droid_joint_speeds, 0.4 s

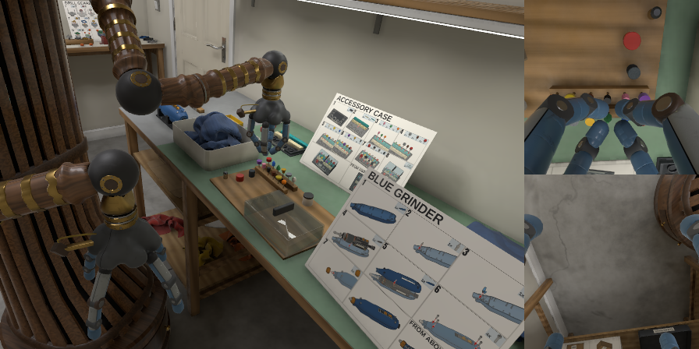R joints 86 37 -104 118 37 -104 -58, 503 -303 57, 0 0 -100, 0 100 0, 195, tips 0 -110 179, 109 0 179, 0 109 179, -109 0 179. L joints -50 56 96 112 -56 -98 -54, 580 327 128, 0 0 -100, -99 -12 0, 18, tips 0 19 178, 18 0 178, 0 -18 178, -18 0 178. Torso joints 456. Base. Camera 903 -734 663, -26 83 -50, 94 34 7

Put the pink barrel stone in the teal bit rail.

[0.00, 0.00, 0.00, 0.00, 0.00, 0.00, 0.00, 0.00, 0.000, 0.000, 0.000, 0.000, 0.000, 0.000, 0.000, 0.000, 0.000, 0.000, 0.000, 0.000, 0.04, -0.11, 0.12, -0.07, 0.14, 0.09, -0.04, 0.90, 0.000, 0.000, 0.000, 0.000, 0.000, 0.000, 0.000, 0.000, 0.000, 0.000, 0.000, 0.000, 0.001, 0.000, 0.000, 0.000]
